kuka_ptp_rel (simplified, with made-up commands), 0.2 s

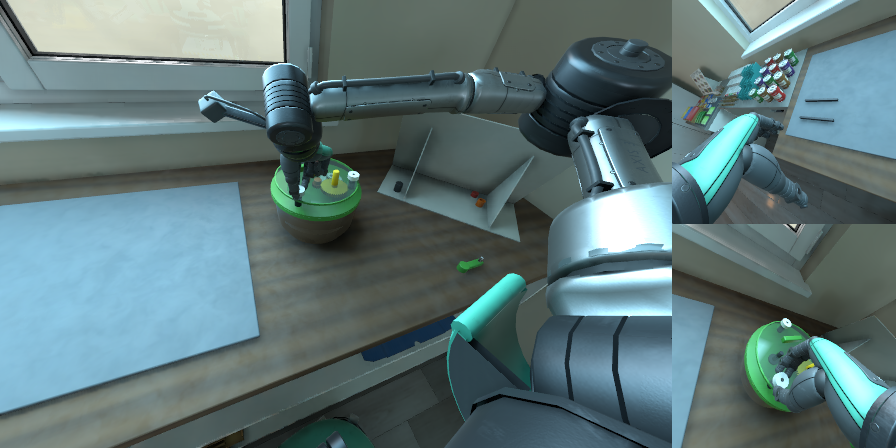R joints 130 56 -114 123 66 -93 109, 506 -233 157, 4 0 -100, 72 -69 3, 17, tips 14 30 124, 24 62 125, 6 63 125, -10 42 56, -22 42 51. L joints 13 54 38 135 49 -115 37, 388 428 213, 0 0 -100, -86 -51 0, 96, tips 15 12 123, 21 -106 124, 4 -106 125, -13 -107 122, -28 -104 102. Torso joints 182. Base. Head -35 35. Camera 160 -50 449, 54 -47 -70, -56 -82 12

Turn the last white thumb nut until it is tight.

R: PTP_REL {A1 -0.72, A2 -8.31, A3 0.34, A4 -8.89, A5 9.56, A6 -9.72, A7 17.84}
R: GRIP(2.3)
R: SET_thumb({thumb_x -0.1, thumb_y -6.7, thumb_z 2.9})
R: SET_index({index_x 0.7, index_y 3.4, index_z 1.0})
R: SET_middle({middle_x 0.0, middle_y 2.8, middle_z 1.7})
L: PTP_REL {A1 0.79, A2 0.50, A3 0.17, A4 -0.05, A5 0.66, A6 -0.53, A7 0.22}
SET_torso({t1 -3.4})
